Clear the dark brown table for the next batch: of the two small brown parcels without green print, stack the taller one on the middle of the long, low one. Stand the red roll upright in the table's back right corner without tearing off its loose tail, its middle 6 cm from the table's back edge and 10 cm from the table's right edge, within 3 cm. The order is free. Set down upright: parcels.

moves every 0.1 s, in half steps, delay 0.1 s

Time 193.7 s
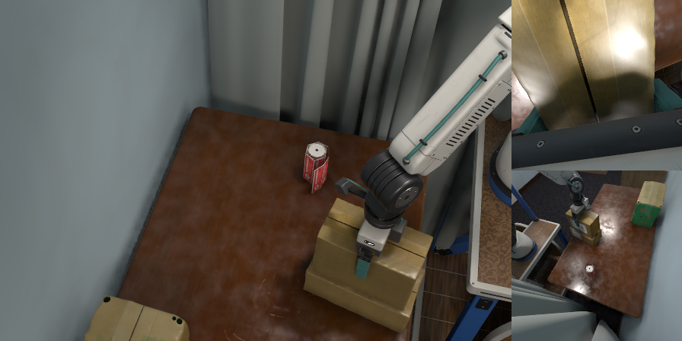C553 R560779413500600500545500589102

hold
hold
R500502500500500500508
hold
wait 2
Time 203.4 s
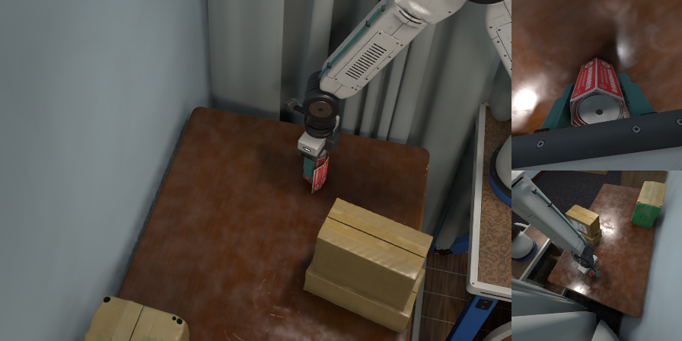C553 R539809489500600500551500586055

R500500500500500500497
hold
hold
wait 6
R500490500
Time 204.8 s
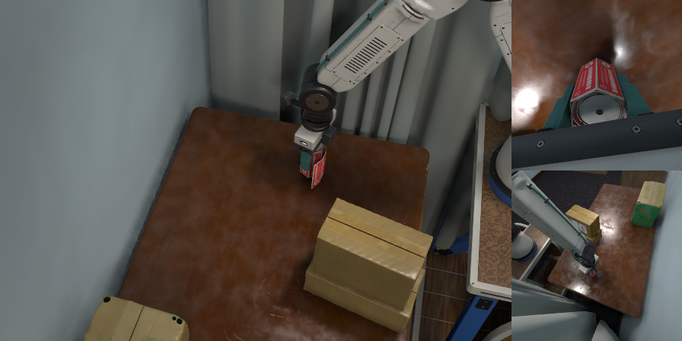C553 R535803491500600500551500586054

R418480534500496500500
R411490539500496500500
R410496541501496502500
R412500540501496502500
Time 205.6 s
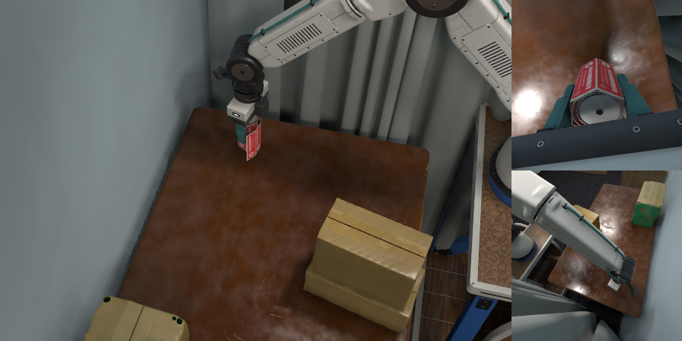C553 R495800508500600500546500589054

R414506539500496500500
R415512538
R424516533501498502500
R448520523
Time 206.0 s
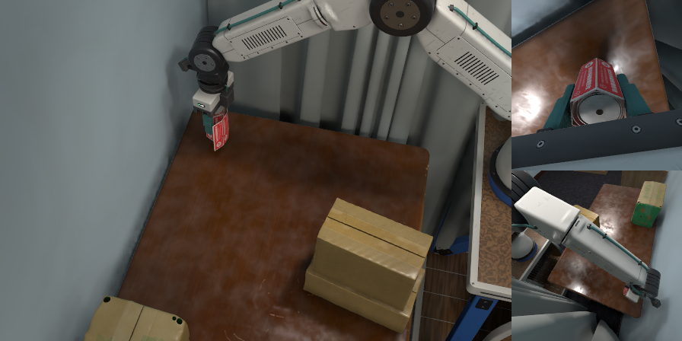C553 R475803517500600500543500590054

R472518512
R487512506
hold
hold
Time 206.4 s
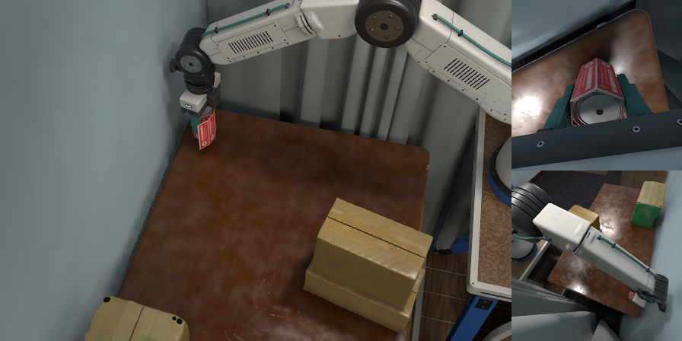C553 R473806518500600500543500590054

hold
hold
hold
hold
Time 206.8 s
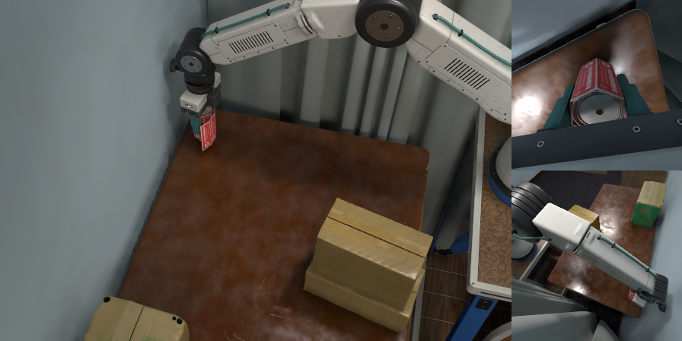C553 R473806518500600500544500590054

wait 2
R500506500
R500514500
R500518500
R502516499
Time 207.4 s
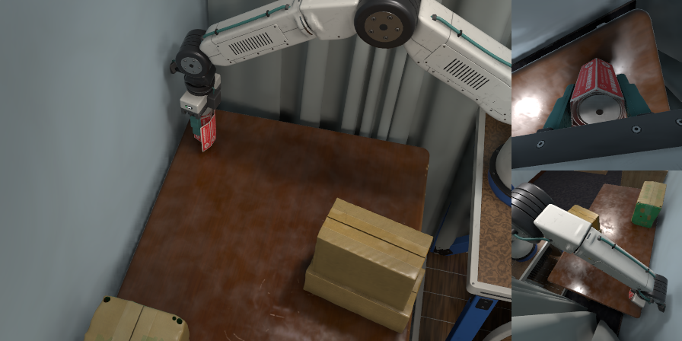C553 R473808518500600500544500590054

hold
hold
R501500502
hold
hold
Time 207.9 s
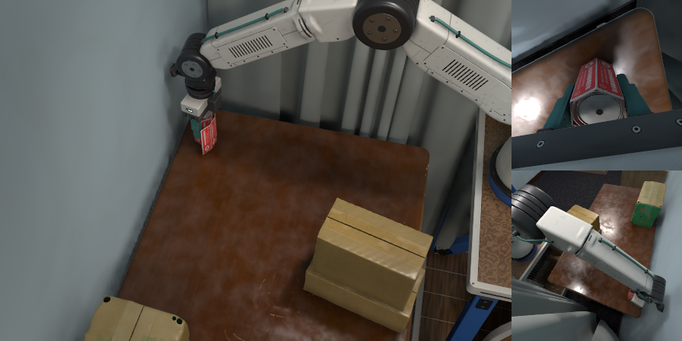C553 R473809518500600500544500590054

hold
R500500500
hold
hold
hold
R500500500500500500523
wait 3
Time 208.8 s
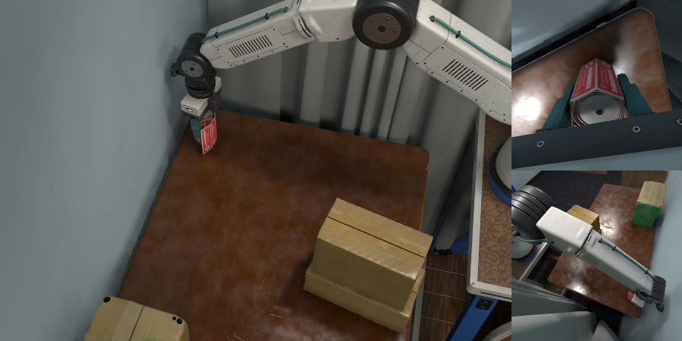C553 R473809518500600500544500590077

hold
R500484500
R500464500
R500440500
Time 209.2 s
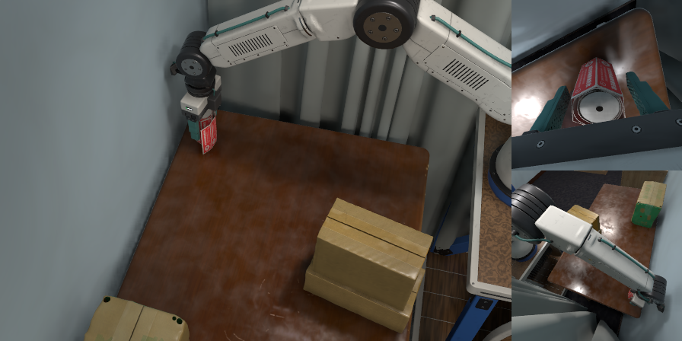C553 R473806518500600500544500590077

R500422500500500500517
R506412499
R514416496500500500534
R534430491
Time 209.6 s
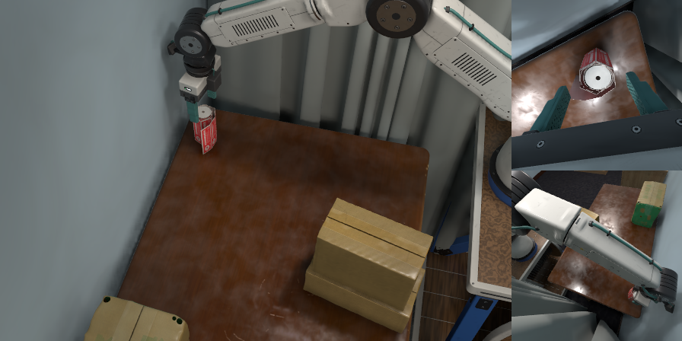C553 R474788518500600500544500590077

R557448486
R562468485
R549484488
R528494492
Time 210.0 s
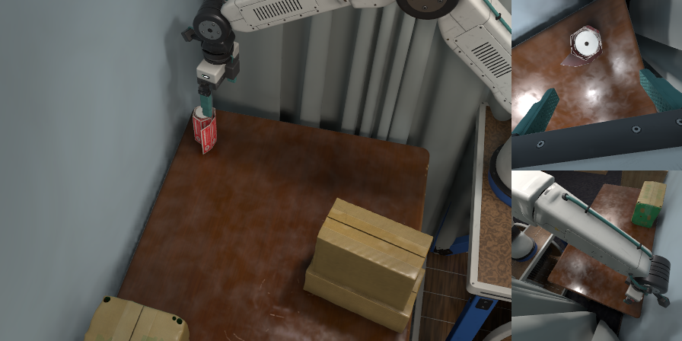C553 R487780515499600500544500590110

hold
hold
hold
hold
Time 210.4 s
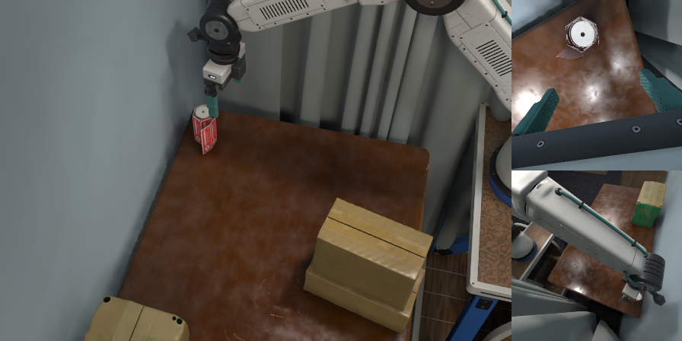C553 R487779515500600500544500590110

hold
hold
hold
hold
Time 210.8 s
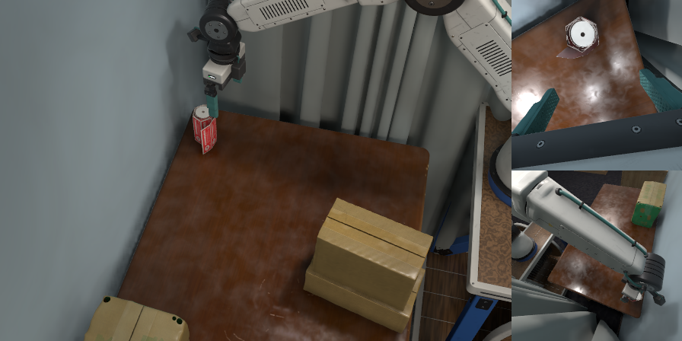C553 R487779515500600500544500590110

hold
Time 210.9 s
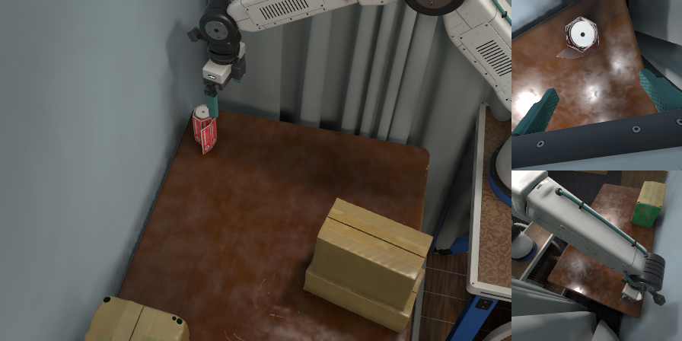C553 R487779515500600500544500590110

hold
hold
hold
hold
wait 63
done
